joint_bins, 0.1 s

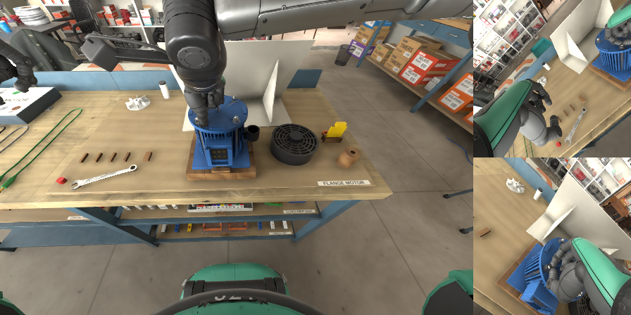R joints 123 20 -96 113 76 -80 88, 439 62 178, -1 1 -100, 99 14 -1, 0, tips 15 38 105, 19 53 107, 7 44 64, -10 41 57, -21 41 52. L joints 122 96 -74 129 98 -88 25, 376 325 276, 0 0 -100, -98 18 0, 11, tips 17 -28 107, 18 -66 108, 6 -43 74, -10 -40 66, -22 -39 59. Torso joints 226. Base. Head -2 43. Camera 145 -4 410, 62 -2 -78, -3 -100 0

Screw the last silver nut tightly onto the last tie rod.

131 113 127 115 138 107 162 0 128 128 128 128 128 128 128 128 128 128 128 128 128 128 128 128 128 128 127 128 127 128 30 128 128 128 128 128 128 128 128 128 128 128 128 128 128 128 127 128 128 128 128 128
